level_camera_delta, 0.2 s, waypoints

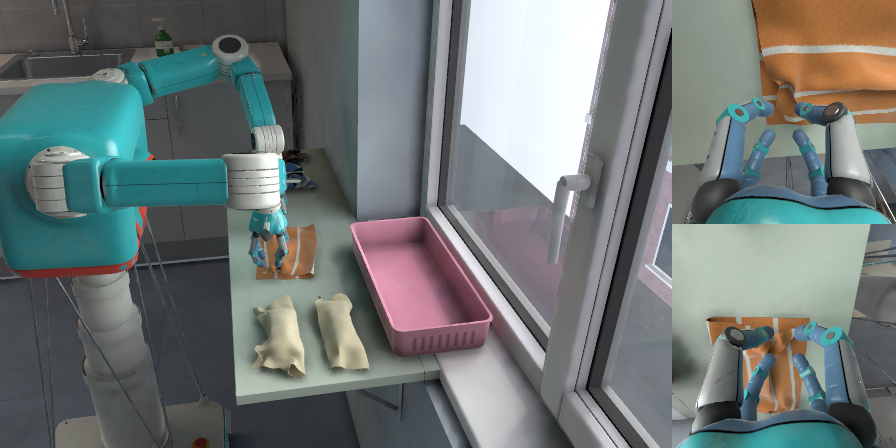R -156 721 1199, -1 100 -1, -75 0 66, 34, tips 0 -24 123, 24 0 123, 0 24 123, -24 0 123. L -173 724 1399, -2 100 0, 74 1 -67, 34, tips 0 24 123, 24 0 124, 0 -24 123, -24 0 123. Base. Camera 768, 0 47 88, 100 1 0

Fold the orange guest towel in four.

R504481489500500500499t500500500i500500500m500500500r499500500 L505481508500500500501t500500500i500500500m500500500r500500500 B500500500
